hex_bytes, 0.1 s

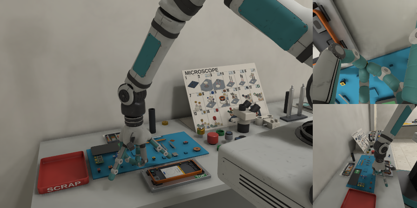R -83 465 784, 0 100 0, -55 0 83, 4, tips 0 -9 133, 109 -36 133, 7 8 134, -7 8 134, -109 -36 133. Base. Camera 501, -1 31 95, 100 4 0

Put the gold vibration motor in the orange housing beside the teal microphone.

79675580C7FC8048D0FFF800800800800800800800800800800800800800800800800800800
